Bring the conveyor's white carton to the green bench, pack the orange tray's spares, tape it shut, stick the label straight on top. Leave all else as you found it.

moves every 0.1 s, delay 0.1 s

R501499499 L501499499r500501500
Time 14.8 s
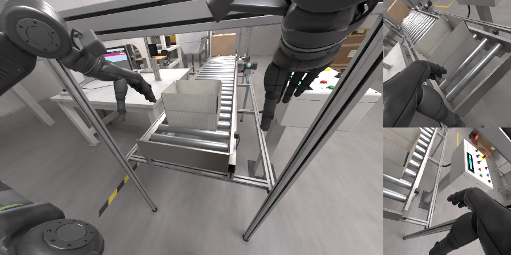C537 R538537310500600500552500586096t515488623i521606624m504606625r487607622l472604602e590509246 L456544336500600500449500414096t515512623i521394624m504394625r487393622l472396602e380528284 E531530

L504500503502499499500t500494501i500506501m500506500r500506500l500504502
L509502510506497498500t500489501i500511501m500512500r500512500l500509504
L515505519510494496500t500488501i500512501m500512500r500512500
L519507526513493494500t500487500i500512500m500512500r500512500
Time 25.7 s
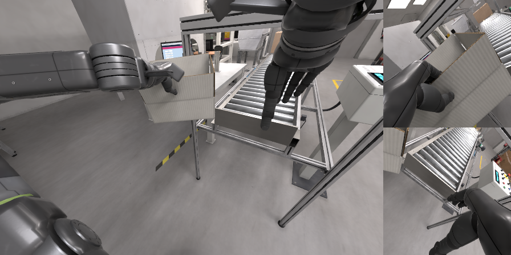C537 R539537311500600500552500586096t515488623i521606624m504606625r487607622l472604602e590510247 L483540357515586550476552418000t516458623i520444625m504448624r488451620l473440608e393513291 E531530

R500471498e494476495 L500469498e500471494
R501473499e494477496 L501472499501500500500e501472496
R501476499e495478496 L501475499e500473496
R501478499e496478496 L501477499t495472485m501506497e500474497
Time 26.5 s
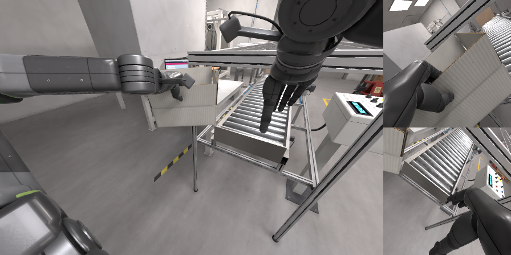C533 R545538320500600500552500585096t515488623i521606624m504606625r487607622l472604602e593513252 L489542366515585550475552418000t516458623i520444625m505447624r488450620l473440608e400511298 E531530

R500478499e497478497 L501478499e500476499
R501478499e497478497 L501477499e500475499
R501478499e497478498 L501476499e500475499
R501478499e497478498 L501477500e501475499
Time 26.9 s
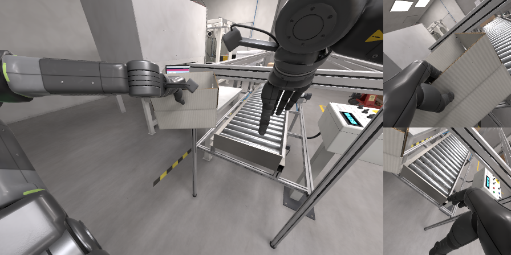C531 R547540324500600500552500585096t515488623i521606624m504606625r487607622l472604602e594513254 L491543370515585550475552418000t516458623i520444625m505447624r488450620l473440608e403510301 E531530

R501477499e497477498 L501476500e501476499
R501478499e497478499 L501478499e500477500
R501477500e498478499 L501476499t494473485e500477500
R501477500e498478500 L501476499500500500500e500476500
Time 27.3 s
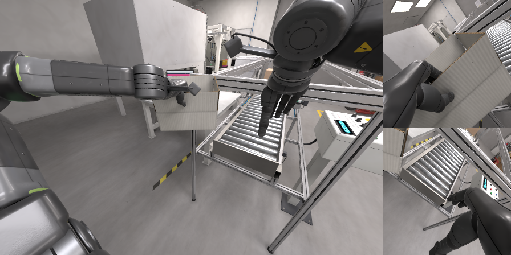C530 R548541326500600500552500585096t515488623i521606624m504606625r487607622l472604602e594515255 L493544372515585550475552418000t516458623i520444625m505447624r488450620l473440608e405511302 E531530

R502478499e498477500 L501477499e500477500
R502481499e499479500 L501480499e500479502
R501486499e500483501 L501485499e499483503
R501492499 L501491499
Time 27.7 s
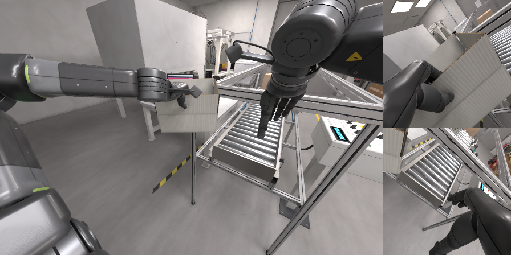C530 R550542328500600500552500585096t515488623i521606624m504606625r487607622l472604602e595516256 L494546374515586549475552418000t516458623i520444625m505447624r488450620l473440608e406511304 E531530

hold
R501498498499500500500
hold
R500497498500500500500
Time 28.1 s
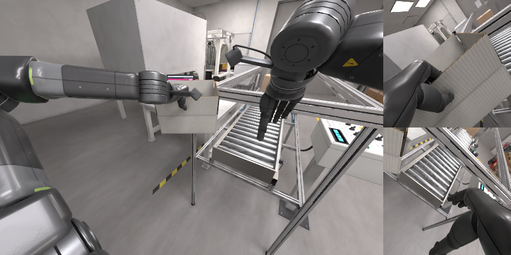C530 R550543328500600500552500585096t515488623i521606624m504606625r487607622l472604602e595516256 L494547374515586549475551418000t516458623i520444625m505447624r488450620l473440608e406510304 E531530

R500499498 Lt494473486i499522489m500505498r501506496
E503500
E519501
Li498520490r500505497 E549502
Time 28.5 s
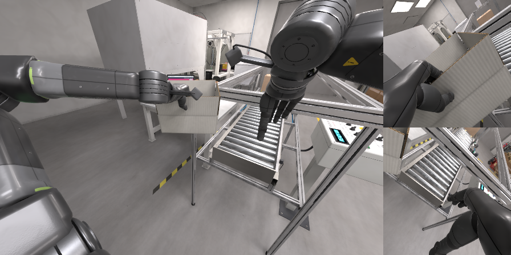C530 R550543327500600500553500585096t515488623i521606624m504606625r487607622l472604602e595516256 L495547374515586549475552418000t516459623i522445625m505447625r488450620l473440608e406510305 E532530

E584504
R500498498 E615505
E634505
Lr501507496 E638505
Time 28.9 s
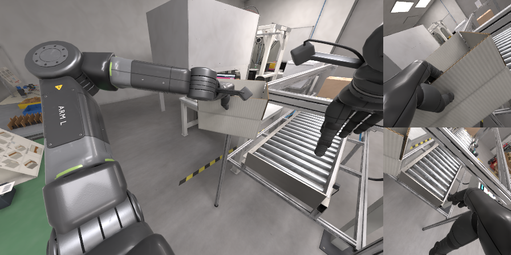C530 R581543304500600500579500562096t515488623i521606624m504606625r487607622l472604602e599515221 L546546367531586541448552432000t515459623i522445625m505447625r487449620l473440608e439510333 E552531

E627505
E601505
E566503
hold
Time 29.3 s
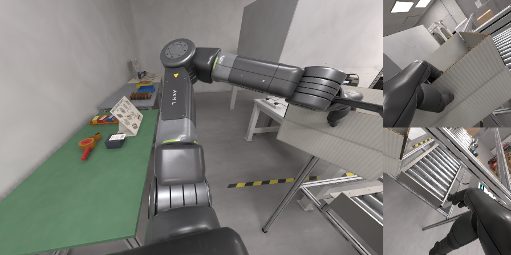C532 R608542254500600500599500515096t515488623i521606624m504606625r487607622l472604602e583515174 L608546327548586520421552466000t515459623i521445625m505447625r487449620l473440608e498509350 E581532

hold
hold
hold
hold
hold
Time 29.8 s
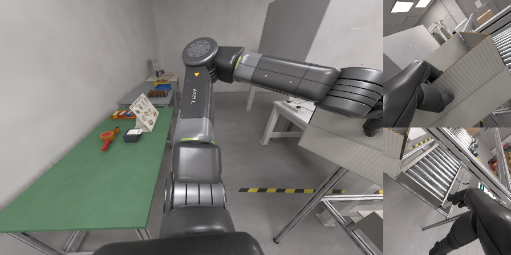C532 R610542246500600500600500507096t515488623i521606624m504606625r487607622l472604602e578515167 L615546318549586516419552473000t515459623i521445625m505447625r487449620l473440608e507509349 E586532

hold
B501500502
B502500505
B504499510
Lt495473485r502508496 B507499515
B509499521
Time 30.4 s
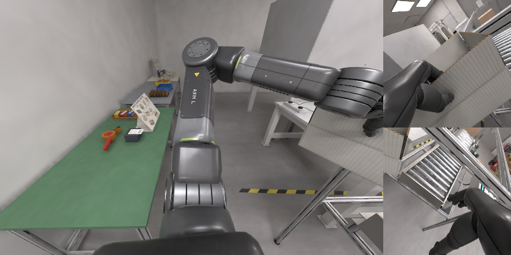C532 R610542246500600500600500507096t515488623i521606624m504606625r487607622l472604602e578515167 L616546318549586516419552473000t515459623i521445625m505447625r487449620l473440608e508509349 E586532

B511499525
B513499529
B515499534
L500499499 B516499539
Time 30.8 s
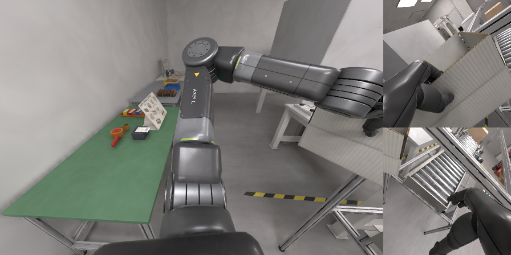C532 R610542246500600500600500507096t515488623i521606624m504606625r487607622l472604602e578515167 L616546318549586516419552473000t515459623i521445625m505447625r488450620l473440608e508509350 E586532

B518498542
B521498547
B522498551
B524498555
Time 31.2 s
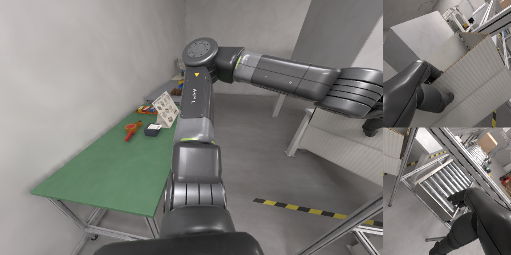C532 R610542246500600500600500507096t515488623i521606624m504606625r487607622l472604602e581515169 L616546318549586516419552473000t515459623i521445625m505447625r488450620l473440608e507509350 E586532

B526498559
B527498562
B528499565
B530499570
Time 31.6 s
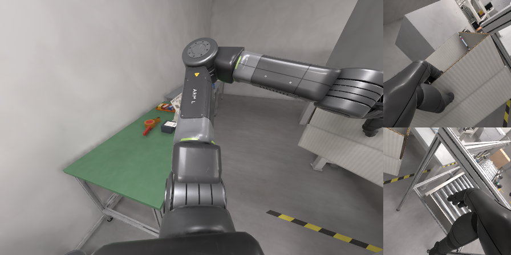C532 R610542246500600500600500507096t515488623i521606624m504606625r487607622l472604602e578515168 L616546318549586516419552473000t515459623i521445625m505447625r488450620l473440608e507510350 E586532

Lt496473487r502508495 B531498572
B532498574
B534498577
Lt496473486r500506496 B535498581
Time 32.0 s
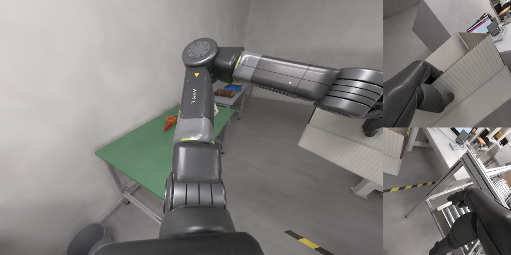C532 R610542246500600500600500507096t515488623i521606624m504606625r487607622l472604602e578515168 L616546318549586516419552472000t516459623i521445625m505448625r489450619l473440608e508510350 E586532

B535498581
B536499583
B537499585
B538498586
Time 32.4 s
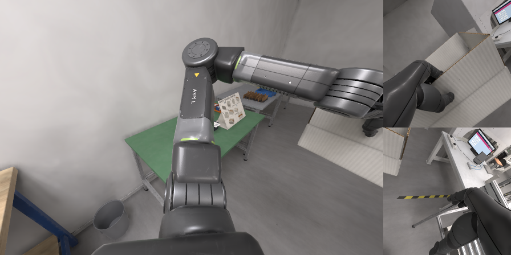C532 R610542246500600500600500507096t515488623i521606624m504606625r487607622l472604602e578515168 L616546318549586516419552473000t515459623i522445625m505447625r488449619l473440608e507510350 E586532

B538498588
B538498589
B539498589
B540498590
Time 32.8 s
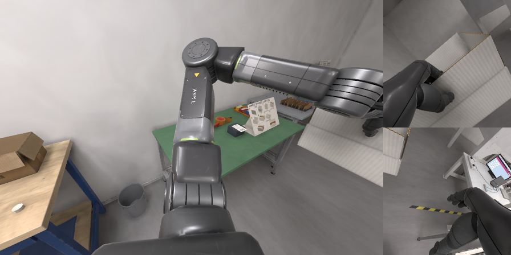C532 R610542246500600500600500507096t515488623i521606624m504606625r487607622l472604602e578515168 L616546318549586516419552473000t515459623i522445625m505447625r488449619l473440608e507510350 E586532

B540499591
B539499591
B539499590
B539498590
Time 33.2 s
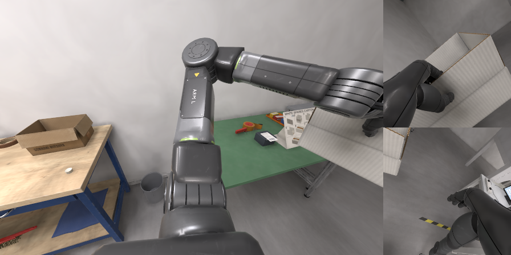C532 R610542246500600500600500507096t515488623i521606624m504606625r487607622l472604602e578515168 L615546318549586516419552473000t515459623i522445625m505447625r488449619l473440608e507510350 E586532

B538498589
B537498586
B537499585
B537499584
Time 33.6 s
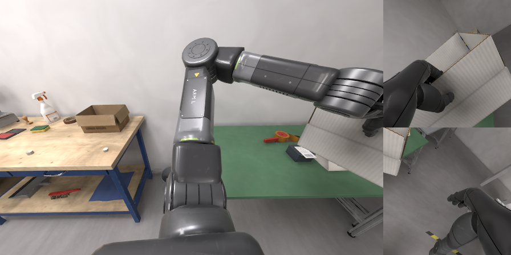C532 R610542246500600500600500507096t515488623i521606624m504606625r487607622l472604602e578515168 L616546318549586516419552473000t515459623i522445625m505447625r488449619l473440608e507510350 E586532

B536498582
B535498580
B534498578
B533498576
